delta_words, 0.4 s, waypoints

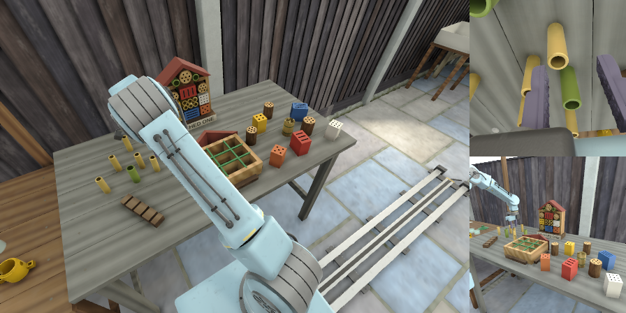R -306 594 592, 0 100 0, 54 0 -84, 40. Base. Camera 716, 0 74 67, 100 0 0

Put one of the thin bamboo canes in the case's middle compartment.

R left 87 down 9 away 8
